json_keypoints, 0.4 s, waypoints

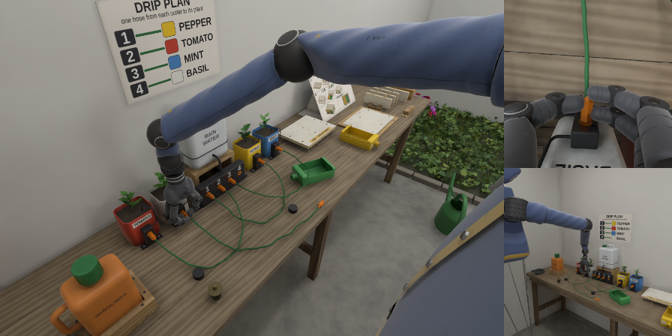R 856 34 800, -6 0 -100, -13 99 0, 5, tips 0 -16 158, 15 8 160, -15 14 160. Base. Camera 165 292 1566, 61 -51 -61, -65 -76 -2
{"arm": {"points": [863.0, 34.7, 919.4, 857.3, 22.0, 799.5, 854.1, 46.5, 799.7], "thumb": [0.0, -16.2, 157.9], "index": [15.2, 8.0, 160.4], "middle": [-15.2, 14.0, 160.1]}, "base": [0.0, 0.0, 0.000]}

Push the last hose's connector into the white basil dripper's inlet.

{"arm": {"points": [873.1, 35.5, 922.1, 867.2, 25.1, 802.3, 864.7, 45.0, 802.4], "thumb": [0.0, 4.5, 144.9], "index": [15.2, -9.9, 149.3], "middle": [-15.2, -4.1, 149.8]}}
